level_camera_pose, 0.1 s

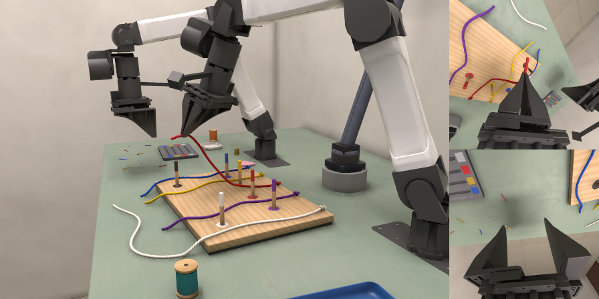R -201 195 986, 2 100 -2, 35 -2 -94, 75. L -84 151 746, -34 93 13, -72 -35 60, 3. Camera 1112, -1 25 97, 100 3 0
R450549497502600498535498406075 L479538437466593513428465560003

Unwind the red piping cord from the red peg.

L473547434468594510431469565000
